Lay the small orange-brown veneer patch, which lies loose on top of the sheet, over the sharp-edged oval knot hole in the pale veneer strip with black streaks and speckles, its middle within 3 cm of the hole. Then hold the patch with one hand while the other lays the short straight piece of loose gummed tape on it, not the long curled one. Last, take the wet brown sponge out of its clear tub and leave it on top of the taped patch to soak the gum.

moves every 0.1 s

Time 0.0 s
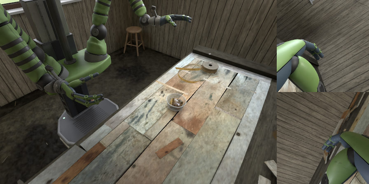C541 R461603379596493526526512404118t515472641i523610644m506610644e364522403 L571580503563501422422504437118t515527641i523390644m506390644e462516565

R499499500 L499499501
Li499500500m500502500
R499499500 Li497500500m499521499
Li495500500m498554481
Li494500500m500566457
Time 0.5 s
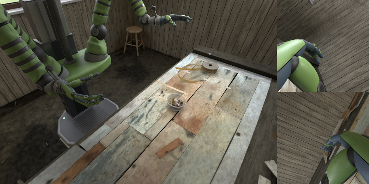C541 R461603379596493526526512404118t515472641i523610644m506610644e364522404 L571580503563501422422504437115t515528641i521390644m505406643e462516565

Li495500500m502548443
hold
hold
Lm500500495
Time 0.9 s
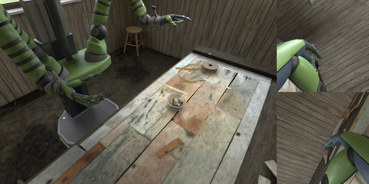C541 R461603379596493526526512404118t515472641i523610644m506610644e364522404 L571580503563501422422504437084t515528641i515390644m507467583e462516565

Lm500500498
Ri499500500m500498500
Ri497500500m499475497
Ri495500500m498442479
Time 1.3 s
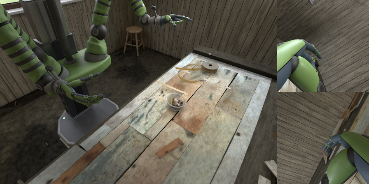C541 R461603379596493526526512404118t515472641i522610644m506602643e364522404 L571580503563501422422504437084t515528641i515390644m506467581e462516565

Ri494500500m500433451
Ri495500500m502456450
Rm502484464
hold
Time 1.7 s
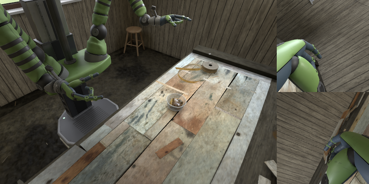C541 R461603379596493526526512404085t515472641i515610644m506534585e364522404 L571580503563501422422504437084t515528641i515390644m506467581e462516565

Rm500499493
Rt500501500i500499500 Lt500499500i500501500
R502501499498499501500t500503501i500497501m500500498 L499502499502501500500t500497501i500503501
R507504497495497503500t500514505i500485502m500500497 L499507497504502499500t500486505i500515502m500500497
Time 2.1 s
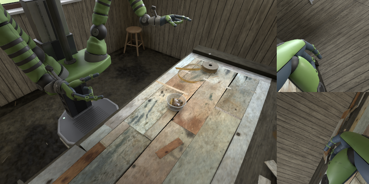C541 R461603378596493526527511404083t515474641i515609644m506534581e364522403 L571581503562501422422504438082t515526641i515391644m506467581e462516565

R515510492489494505500t500503502i500496500m501500500 L500515493508505499500t500497502i500504500m500499500
R523515488483491508500t500503501i500502499m500500501 L501523489513507499500t500497501i500498499m500500501
R531520484478488511500t500509501i500496500m500500499 L502530486517509498500t500491501i500504500m500500499
R536523482475486513500t500500499i500499499m500500501 L503536483520511498500t500500499i500501499m500500501
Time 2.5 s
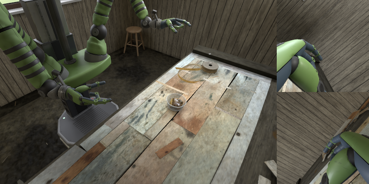C541 R468608375594506534535499406070t515483644i515603644m507534580e370525400 L572588499557510419418512444070t515517644i515397644m506466580e467518564

R539524482473485514500t500500498i500497499m500500501 L503538482521512498500t500500498i500503499m500500501
R540525482472484514500t500498500i500499500m500500501 L503540481522513498500t500502500i500501500m500500501
R541526482471484515500t500511502i500487501m500500497 L502541481522513498500t500489502i500513501m500500497
R541527482471485515500t500503502i500495500m500500499e538516496 L502541480523513498500t500497502i500505500m500501500
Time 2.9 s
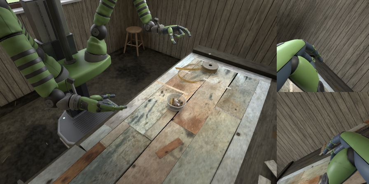C541 R482620369581537545555476420060t515489645i515593645m507534579e380530397 L572604492545532416411528463059t515511645i515407645m506466579e476521561

R542527483471485515500t500502500i500497499m500500501e540517499 L502540480522512498500t500498500i500503499m500500501
R542527484471485514500t500501501i500499500 L502540480522512498500t500499501i500501500
R542527484471484514500t500508503i500491500m500500498 L502541480522512497500t500490503i500511500m500499498
R542527484471484514500t500502498i500499500m499500500 L502541480523513498500t500497498i500503500m500499500
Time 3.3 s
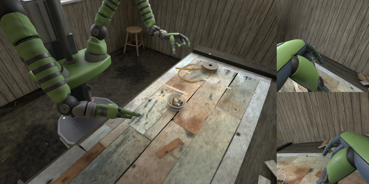C541 R496630363565563542573464442054t515492647i515588644m507534579e393536396 L573619486534552422409537484053t515508647i515413644m506466580e484525558

R541528485471485515500t500504499i500496500m500500499 L502541480523513498500t500499497i500502500m500500501
R541529485471485515500t500498496i500505500m500500502 L502541480523513498500t500500497
R541530487471485514500 L501541479522513498500t500493500i500504500
R541531487471485514500m500500501e547530512 L502542479522512498500t500495502i500509499m500500498
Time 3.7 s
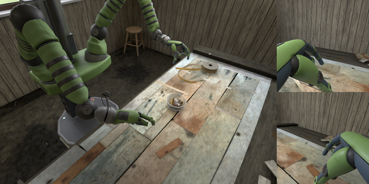C541 R509642358546585528588463469058t515489643i515592644m506533581e406544397 L573634479525570433409540508049t515505644i515415644m506466581e491530553

R540532488471485514500 L502542479523512497500t500487503i501518497m500500496
R540532488471484514500 L501542480523512497500t500498500i500502500m500500501
R539534489471484514500 L501542480523513497500t500498499i500497501m500500502
R538535489471484514500 L501542480522512498500t500499500i500499501
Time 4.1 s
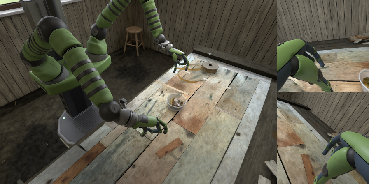C541 R521654352527596505596473497059t515489643i515593644m506533581e422555402 L574650474519585450413538531042t515500645i515421644m506466580e498535545

R536536490472485514500 L501542481522512498500t500498500i500499500
R534535492473486513500 L500540482521511498500
R529532493476487512500 L500536485519510498500
R523528495479489510500 L499531487516509498500
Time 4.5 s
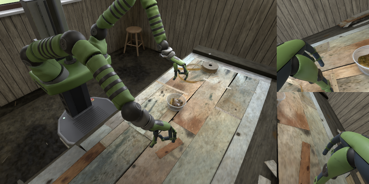C541 R531666348514597479598490519059t515489643i515593644m506533581e435570408 L574664469516594469419530550041t515499645i515421644m506466581e504540534

R517522496484492507500 L499523490512507499500
R511516498489494505500 L499516493509505499500
R506509498493496503500 L499509496
R502504499
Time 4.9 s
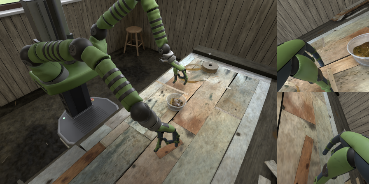C541 R535671346509594468596499526059t515489643i515593644m506533581e440579412 L574669467515596477422526557041t515499645i515421644m506466581e505543528

hold
hold
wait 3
R497498500 L498498500
hold
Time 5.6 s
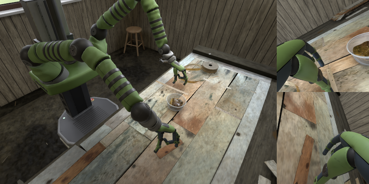C541 R535671346509594467596500527059t515489643i515593644m506533581e441580412 L574670467515596478422526557041t515499645i515421644m506466581e505543527

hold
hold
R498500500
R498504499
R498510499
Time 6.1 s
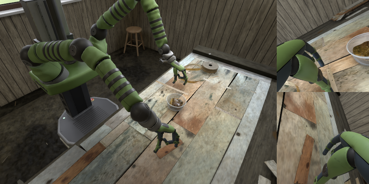C541 R535672346509594467596500527059t515489643i515593644m506533581e441579412 L574669467515596478422526557041t515499645i515421644m506466581e505543527

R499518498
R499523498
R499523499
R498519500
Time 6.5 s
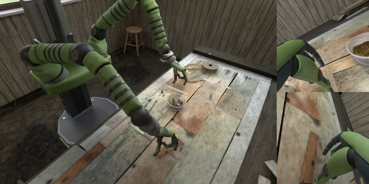C541 R535679346509594467596500527059t515489643i515593644m506533581e441584410 L574670467515596478422526557041t515499645i515421644m506466581e505543527

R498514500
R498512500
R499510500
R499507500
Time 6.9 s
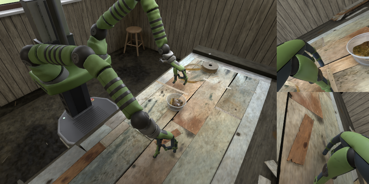C541 R535683345509594467596500527059t515489643i515592644m506533581e442587409 L574670467515596478422526557041t515499645i515421644m506466581e505543527

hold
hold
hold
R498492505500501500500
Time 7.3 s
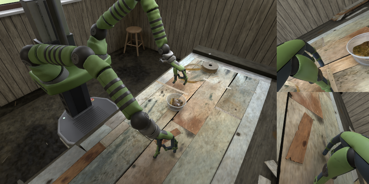C541 R535683345510594467596499527059t515489643i515592644m506533581e441587409 L574669467515596478422526557041t515499645i515421644m506466581e505543527

R498484512
R499480528
R499484541500501500500
R499496542
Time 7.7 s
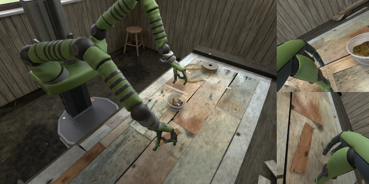C541 R535679352510594467597499526059t515489643i515593644m506533581e442579414 L574669467515596478422526557041t515499645i515421644m506466581e505543528

R498507533500501501500
R498513519
R499513510
R498510503
